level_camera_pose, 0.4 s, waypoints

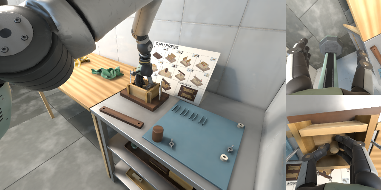R 12 414 702, 0 100 -1, -77 1 64, 20, tips 0 -17 145, 23 13 145, 0 20 147, -23 13 145. L -498 295 584, 0 100 0, 97 0 22, 126, tips 0 76 145, 23 -74 147, 0 -74 147, -23 -74 147. Base. Camera 483, 0 55 83, 100 0 0
R503603426500600499423501564020t500500500i500500500m500500500r500500500 L375574396500600500597500522126t500500500i500500500m500500500r500500500 B500500500

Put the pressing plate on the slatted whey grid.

R503604425500600499423501564020t500499500m500501500r500501500
